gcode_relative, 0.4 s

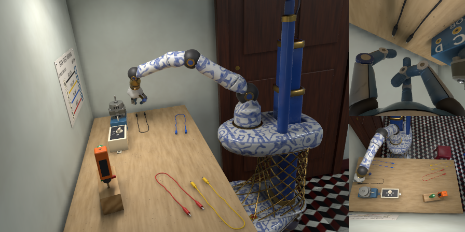R 642 -318 96, 10 -52 -85, 100 5 8, 20, tips 0 -33 141, -18 -10 95, 0 0 140. Base. Camera 600 1304 664, -11 -92 -39, -98 16 -10

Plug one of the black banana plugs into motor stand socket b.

G91 G1 X15.8 Y-19.1 Z-29.3 A0.0 B0.0 C0.0 S19.7
